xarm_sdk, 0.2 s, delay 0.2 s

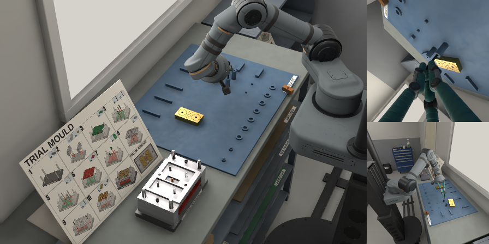R 475 -127 93, -1 -80 -59, -1 59 -80, 7. Base. Camera -127 1411 1331, 34 -66 -67, -89 -45 -1
arm.set_servo_cartesian([475.1, -126.8, 93.3, -126.4, -0.6, 179.8])
arm.set_gripper_position(45)
base.move(0.0, 0.0, 0.0)

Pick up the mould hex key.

arm.set_servo_cartesian([476.0, -126.2, 70.1, -126.3, -0.6, 179.7])
arm.set_gripper_position(113)
